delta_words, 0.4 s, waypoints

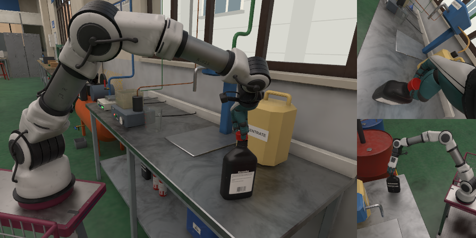R 215 263 672, 20 98 1, -3 0 100, 31, tips 14 25 124, 20 71 125, 3 71 125, -13 66 122. Camera 508, 1 31 95, 100 -3 0

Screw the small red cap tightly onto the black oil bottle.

R right 5 down 4 tipleft 3 close 15t502528491i500483496m501490497r500501500
